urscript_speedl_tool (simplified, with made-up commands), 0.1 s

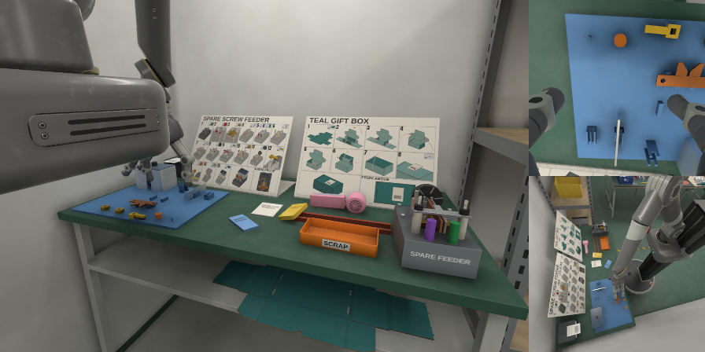R -280 211 751, 0 100 1, -94 -1 35, 109, tips 0 -68 176, 30 123 159, 0 65 178, -30 125 157. Base. Camera 1130, 0 27 96, 100 1 0

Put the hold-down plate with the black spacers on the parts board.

speedl(in_tool([0.009, -0.213, -0.105, 0.00, 0.00, 0.00]), a=5)
rq_move(72)
set_thumb([0.000, 0.000, 0.000])
set_index([0.000, 0.000, 0.000])
set_middle([0.000, 0.000, 0.000])
set_ring([0.000, 0.000, 0.000])
set_base([0.000, 0.000, 0.00])
